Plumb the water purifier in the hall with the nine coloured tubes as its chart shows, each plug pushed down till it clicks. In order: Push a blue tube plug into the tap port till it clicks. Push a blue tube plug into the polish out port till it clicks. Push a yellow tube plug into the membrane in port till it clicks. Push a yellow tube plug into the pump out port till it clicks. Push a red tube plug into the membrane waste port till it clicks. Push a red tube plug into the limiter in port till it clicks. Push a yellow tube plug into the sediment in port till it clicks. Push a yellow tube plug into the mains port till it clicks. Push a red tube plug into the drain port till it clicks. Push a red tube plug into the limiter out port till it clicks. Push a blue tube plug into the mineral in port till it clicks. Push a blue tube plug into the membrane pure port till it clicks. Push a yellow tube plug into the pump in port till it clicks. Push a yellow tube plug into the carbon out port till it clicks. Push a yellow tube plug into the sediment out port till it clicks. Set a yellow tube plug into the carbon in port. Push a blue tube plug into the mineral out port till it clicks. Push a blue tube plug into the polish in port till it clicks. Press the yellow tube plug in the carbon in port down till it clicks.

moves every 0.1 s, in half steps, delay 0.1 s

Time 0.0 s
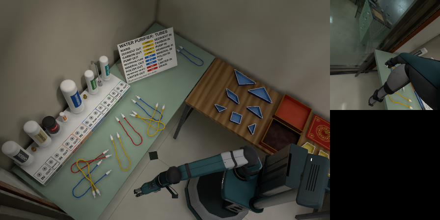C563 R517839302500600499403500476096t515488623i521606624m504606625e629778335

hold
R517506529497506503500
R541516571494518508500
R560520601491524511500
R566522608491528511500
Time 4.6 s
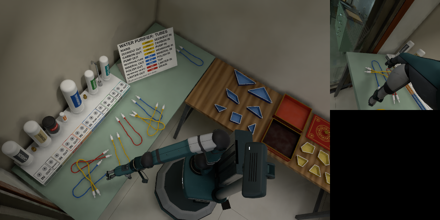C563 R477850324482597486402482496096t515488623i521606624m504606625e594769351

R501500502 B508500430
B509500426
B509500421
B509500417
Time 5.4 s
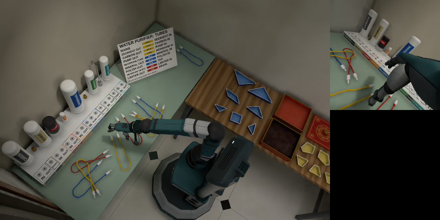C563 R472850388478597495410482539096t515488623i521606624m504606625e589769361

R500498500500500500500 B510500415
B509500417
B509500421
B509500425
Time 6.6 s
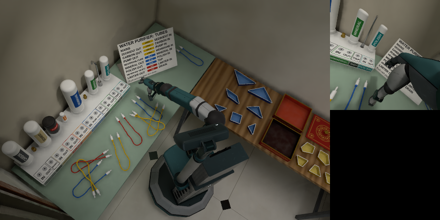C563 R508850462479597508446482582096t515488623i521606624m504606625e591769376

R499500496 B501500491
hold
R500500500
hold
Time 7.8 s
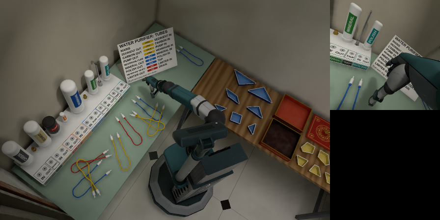C563 R511850466479597509449482584077t515488623i517605624m505553600e591769376

Rm501495486
Rm500499493
Rt500501500i499499500m500500495
R528504517499510502500t500511501i499489501m500500497
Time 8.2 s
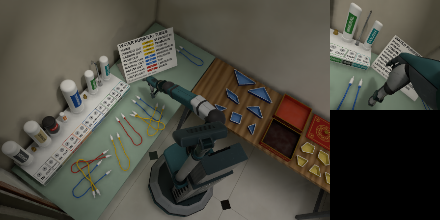C563 R511850466479597509449482584072t515488623i516605624m506543576e591769376

R568508543496528509500t500514501
R595512562494540514500t500514499i500485496
R604516572494544514500t500511493i500487489
R605520576496544514500t500513485i501486483
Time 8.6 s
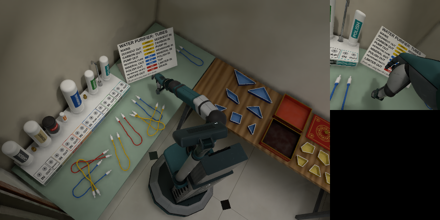C563 R525851475474596510470482594048t515503624i515589623m506544574e592769376

R604520580496544516500t500511485i501489487
R601522583499544517500t501511489i502490493
R598524586499542517500t501512495i501490499
R595526591499540517500t501508498i501495500
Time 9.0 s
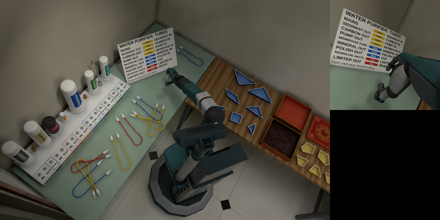C563 R545856492466593517502483599026t516518608i517574608m506544574e591769381

R590528595499540519500t500503499i500496500
R584530599502538520500
R579530600502536520500
R575532601502534522500t500501500
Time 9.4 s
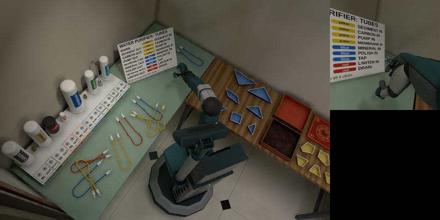C563 R561862511459588526532487594018t516523606i517568608m506543574e589772395

R573536602505534524500i500497499m500500499
R569540601505532524500t501503500i500500499m500501500
R565542602505530524500t501502499i501497499m500500499
R558544606504526522500t501501500i500501500m500500501
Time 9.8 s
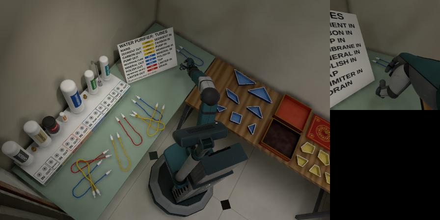C563 R576870536452578539557494582015t517525606i517567607m506544574e591781418

R546546610503522518500
R526546611504516515500
R507546612504512513500
R488546612503508512500
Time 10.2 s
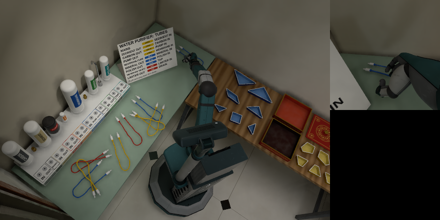C563 R581878556448572546566500575015t517526607i517568607m506544575e592792433

R475548609503504510500
R478536581504502507500
R490516538
hold
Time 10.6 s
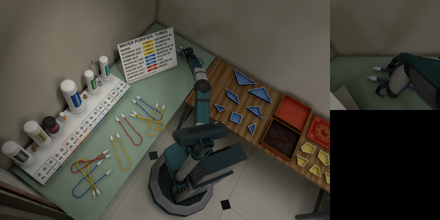C563 R577887576445569548568503573015t518526607i517568607m506544575e591812448

R500498500
hold
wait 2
R498500499
hold
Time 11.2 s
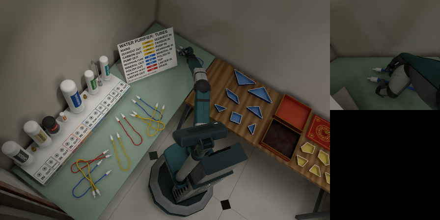C563 R577886576445568549568503573015t518526607i517568607m506544575e591813449

hold
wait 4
R495502505499498498500t500502500i500499500m500500499
R491506511t500504499i500497499m500500498
R489510513499496498500t500502499i500499500m500500499
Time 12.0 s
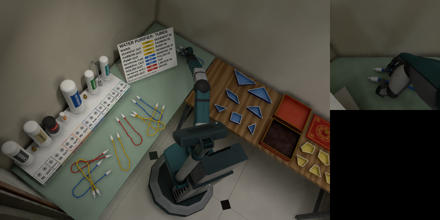C563 R576886576445568548568502574015t518526607i517568607m506544575e591813449

R491508511501496498500t500503499i500497499m500500498
R490508509501496498500t500499501i500500501m500500501
R491508511499498498500t500499501
R493510510499498498500i500501501
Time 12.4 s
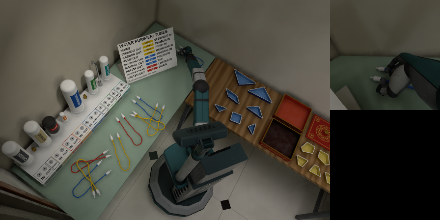C563 R574888579445569547566501575011t518529606i518565607m506543573e590817451

R492512509
R492510509501498498500
R494510508
R495512505
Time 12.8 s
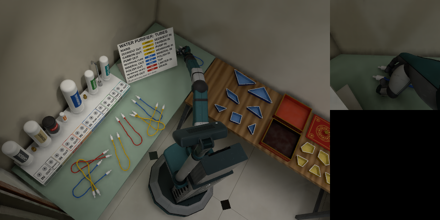C563 R572890581445570546565500576012t518528607i518566608m506543574e589821452

R495512504500500500500
R495512504
R495514504
R495514504500500500500
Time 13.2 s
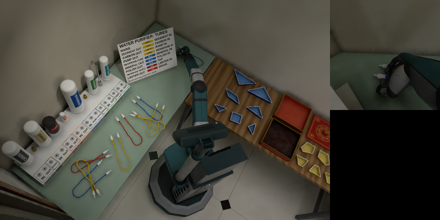C563 R571893582445570546564500577012t518528607i518566608m506543574e588823453

R495514504
hold
R498506501500500500500
Rm500500502
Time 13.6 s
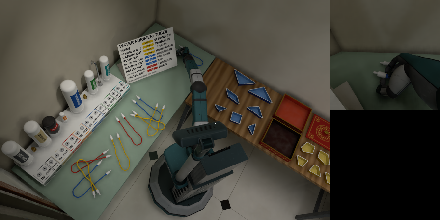C563 R571895582445570546564500577012t518528607i518566608m506543573e588825454

hold
Rt500505500i500495500
hold
Ri500495500
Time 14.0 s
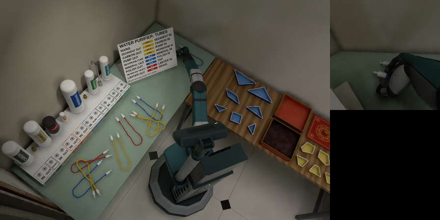C563 R571895582445570546564500577011t518528607i518565608m506543573e588825454

Rt500502500i501495500
Ri501495500
Rt500502500i500499500
Rt500502498i500496498m500500501
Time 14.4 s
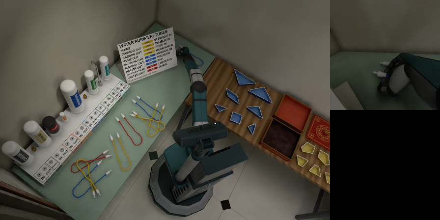C563 R571895582445570546564500577004t517532607i518560608m506543573e588825454

Rt501509495i502489494m500501498
Rt502515491i504484490m500500497
Rt502516491i503484490m500500497
Ri503484491m500500497
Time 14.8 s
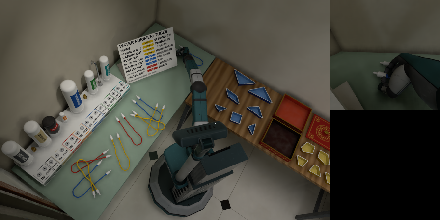C563 R571895583445570546564500577002t518534606i518558607m506544571e588826454

Rm500500497
Rt502516491m500500497
Rt502517491m500500497
hold
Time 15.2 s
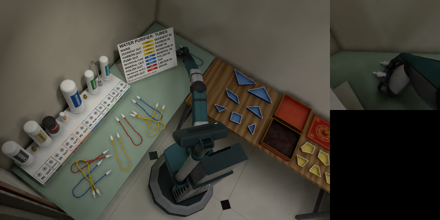C563 R571895583445570546564500577002t518534606i519557608m506544568e588826454

Ri503483490m500500497
R500498500
R499492498502500499500
R499478498515500502500m500501498
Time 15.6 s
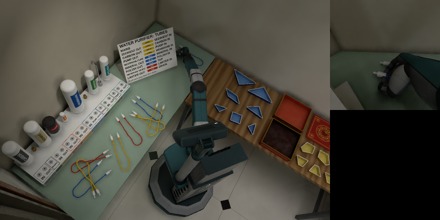C563 R571895583445570545564500577002t518534606i518557608m506544565e588825454

R499466498528500502500
R501452496538500504500
R500442494543500504500
R500426494549500505500
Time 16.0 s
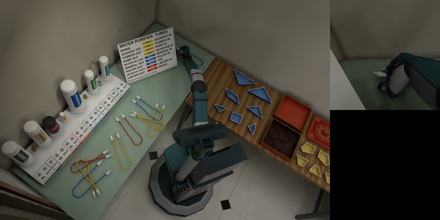C563 R571888582444560557564487576002t518534606i518557608m506545563e588820452

R501414496556500507500
R503406495561500510500
R503398497564500513500
R501388498563498515500
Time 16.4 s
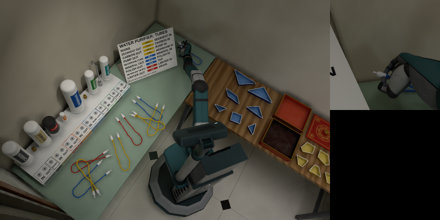C563 R571866582443526577566459563002t518534606i518557608m506545563e589818451

R502382499557496519500
R501370502553494524500
R501358502547490526500
R501352502538490522500
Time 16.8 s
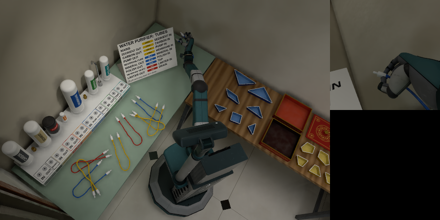C563 R571843582440491579570447547002t518534607i518557608m506545563e588820452

R502360501528490517500
R504410501518494512500
hold
R502500501
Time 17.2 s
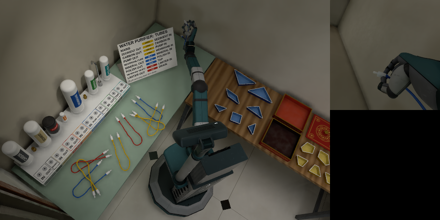C563 R571815582438467571574447541002t518534607i518557608m506545563e588820452

hold
R500498500
R501456498504502499500
R504396493510502499500
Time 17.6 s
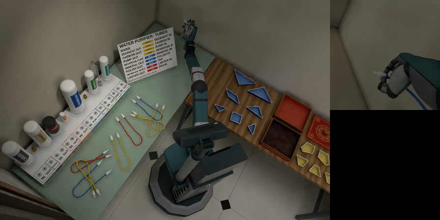C563 R571815582438466571574447540002t518534607i518557608m506545563e588820452

R508356483514504498500
R512352476513506496500
R533374457510508497500
R560402433506510498500
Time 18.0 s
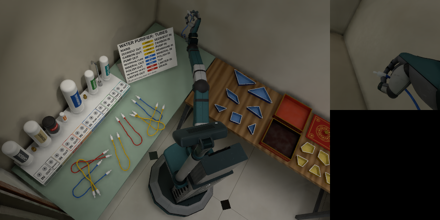C563 R573788579439462569574442534002t518534607i518557608m506545563e589812448

R583428414502512501500
R593450403502514501500
R591464391502514499500
R582472381502514499500
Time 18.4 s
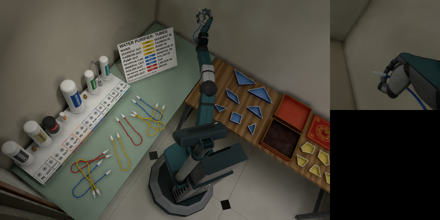C563 R589772562445460573577441526002t518534607i518557608m506545563e595792433

R538482372
R483492370500498500500
R436498373500490500500
R415500377500486500500
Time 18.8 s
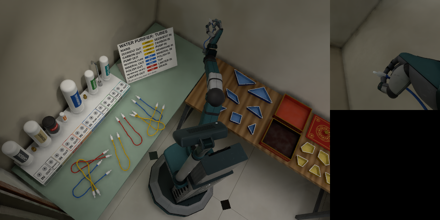C563 R596768532448459575578441522002t518534607i518557608m506545563e595774403

R398500390500480500500
R383500403500476500500
R369502419502472499500
R358502433502468499500
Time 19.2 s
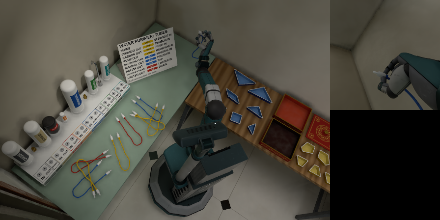C563 R578767511440459568575441531002t518534607i518557608m506545563e593770389

R353502438500466500500
R352502434499466498500
R353500430499466498500
R355500429500464500500
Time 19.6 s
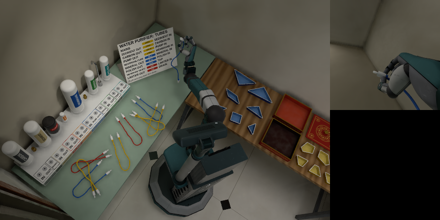C563 R550767497426459553566441547002t518534607i518557608m506545563e591769381

R360502419500464500500
R369502406501466498500
R379506391501466498500
R390514384501466498500
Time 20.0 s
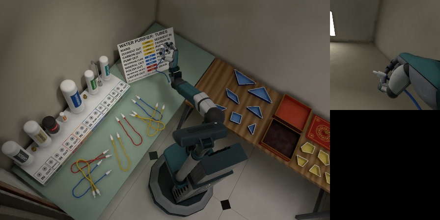C563 R522768480415459534553441561002t518534607i518557608m506545563e591769378

R405530379505470495500
R421548377508478491500
R440578392514492484500
R455606415520506476500
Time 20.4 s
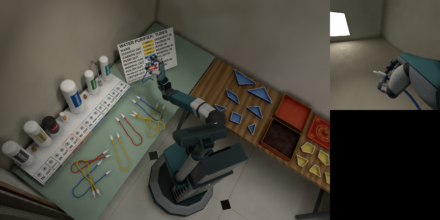C563 R503775453408462514537436568002t518534607i518557609m506545563e592769375

R463608450525520470500
R463590481529530465500
R457572504531536462500
R451558516532536460500
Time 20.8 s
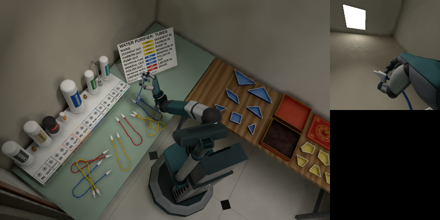C563 R497795446405478523531420552002t518534607i518557609m506545563e586769380

R449552519532536460500
R453550518532534458500
R460550514531532456500
R470548511531532456500
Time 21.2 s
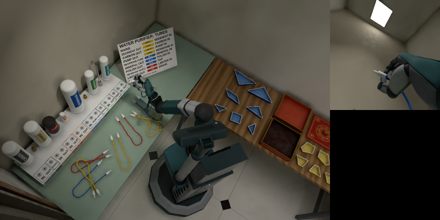C563 R487807451411498545515404525002t518534607i518557609m506545563e578771386

R477548507532530453500
R478546504530528452500
R480546504529524450500
R482546503529522448500
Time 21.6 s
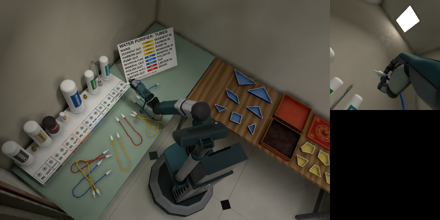C563 R482818454425513565484401502002t518534607i518557609m506545563e575772388

R484546502529520448500
R485548504530516446500
R483554505528514444500
R481560506528510444500
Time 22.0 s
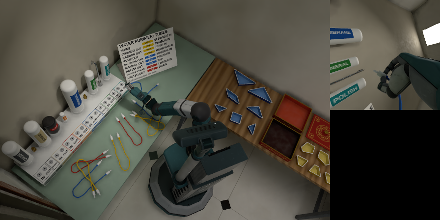C563 R479829456443523579447416486002t518534606i518557609m506545563e574772387

R483564505525508443500
R485568504522504440500
R485572504520500438500
R483578507519496436500
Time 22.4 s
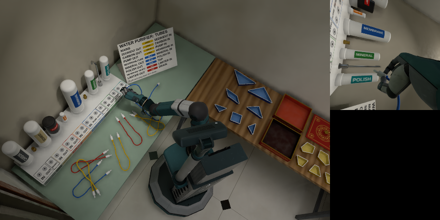C563 R476843458459528587417449477002t518534607i518557609m506545563e572773388

R471578515517494443500
R457574525516492454500
R434562540512494468500
R417546551505496482500
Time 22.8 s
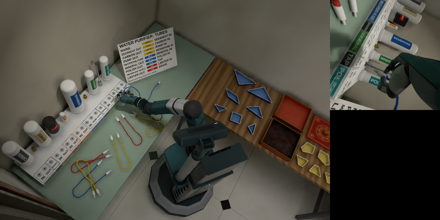C563 R471859461468531590405490470002t518534607i518557609m506545563e564776393

R419540550502498491500
R432542540
R459532522
R483514507
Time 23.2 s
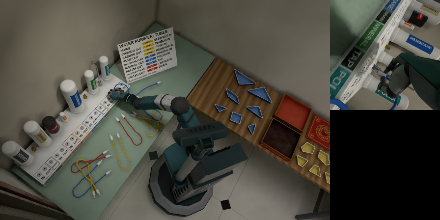C563 R455869472469531590405500468002t518534607i518557609m506545563e550786402

R498498499
hold
hold
hold
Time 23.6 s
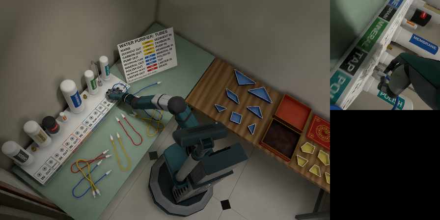C563 R453871473469531590405500468002t518534607i518557609m506545563e548788403

Rt500517490i504483488
hold
hold
R501506498499500502500
R503514497499500504500
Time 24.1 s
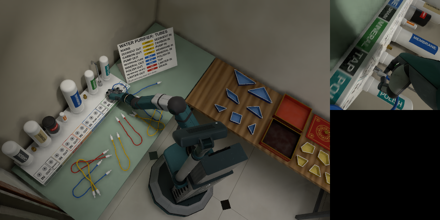C563 R453871473469531590405499468002t518534607i518557609m506545563e548788403

R503516497
R502514499
R500512500
R498512501
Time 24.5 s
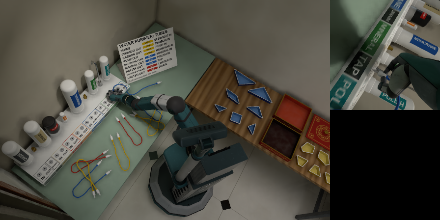C563 R453874472469531590405497468002t518534607i518557609m506545563e547789404

hold
hold
hold
hold
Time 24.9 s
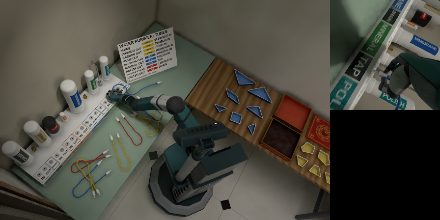C563 R453874472468530590405497468002t516534606i518557609m506545563e546790404

hold
hold
R501502502
R501494502
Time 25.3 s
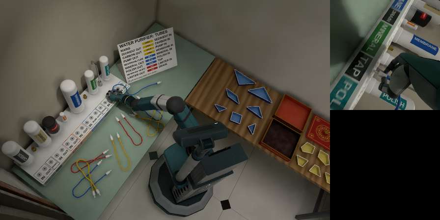C563 R453874472468531590405497468002t516534606i518557609m506545563e546790404

R501488502500500500500
R500482500
hold
R500496500
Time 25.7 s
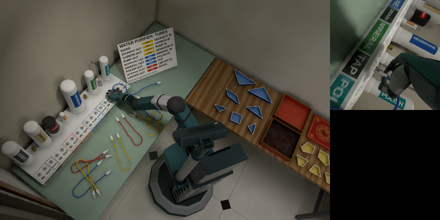C563 R453872472469531590405497468002t516534606i518557609m506545563e548788403

Rt503516491
hold
hold
hold
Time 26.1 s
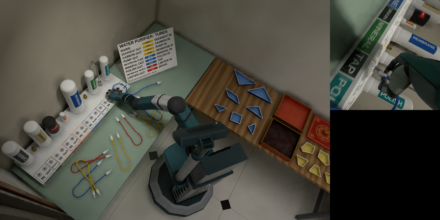C563 R453872472469531590405497468002t517534606i518557609m506545563e548788403

hold
hold
R505504496
R509506495499500498500
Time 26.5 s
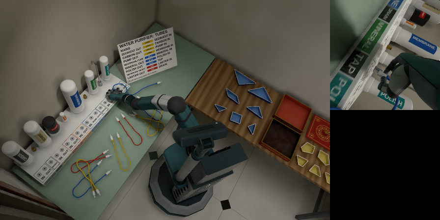C563 R453872472469531590405497468002t517534606i518557609m506545563e548788403

R507508496
R504508499
R500510500
R500512500
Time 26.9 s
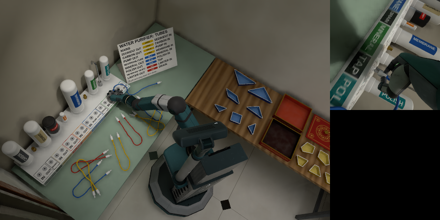C563 R454873472469531590405498468002t517534606i518557609m506545563e548788403

R498512501
R499514502498500499500
R497514503489502497500
R499512502477504494500
